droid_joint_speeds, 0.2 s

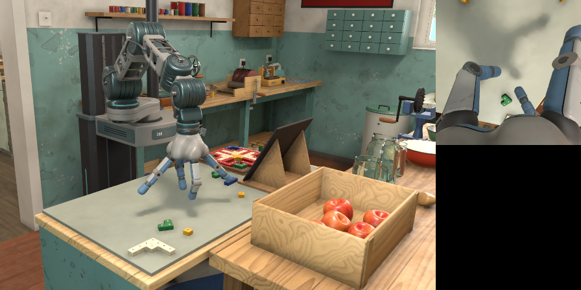R joints 64 -46 46 76 -1 59 8, 586 -293 76, 0 1 -100, 90 -43 -1, 47, tips 0 -33 157, 124 0 138, 0 33 157, -124 0 138. Torso joints 588. Base. Camera 1306 -1052 507, -61 74 -28, 77 64 3

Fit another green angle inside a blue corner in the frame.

[-0.27, 0.72, 0.49, -0.79, -0.02, 0.31, -0.17, 0.71, 0.000, 0.000, 0.000, 0.000, 0.000, 0.000, 0.000, 0.000, 0.000, 0.000, 0.000, 0.000, 0.000, 0.000, 0.000, 0.00]
